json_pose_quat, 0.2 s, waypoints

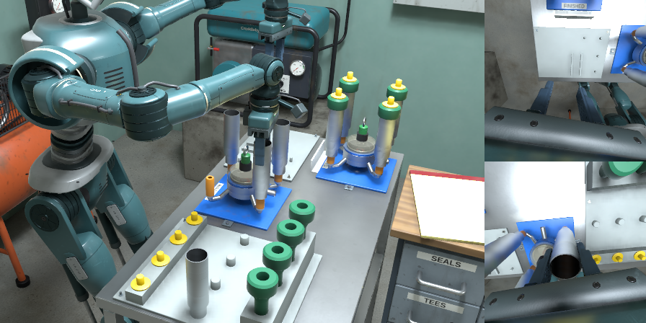R 509 -132 183, 0 0 -100, -8 -100 0, 41. L 479 271 272, 1 -1 -100, -40 -92 0, 42. Base. Camera 650 -1209 783, -15 86 -49, 98 18 2
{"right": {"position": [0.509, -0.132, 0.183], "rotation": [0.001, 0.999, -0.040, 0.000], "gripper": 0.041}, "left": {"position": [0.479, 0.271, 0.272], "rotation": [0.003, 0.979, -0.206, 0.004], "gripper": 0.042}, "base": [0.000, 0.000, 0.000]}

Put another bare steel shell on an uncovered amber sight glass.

{"right": {"position": [0.509, -0.132, 0.176], "rotation": [0.001, 0.999, -0.039, 0.001], "gripper": 0.031}}
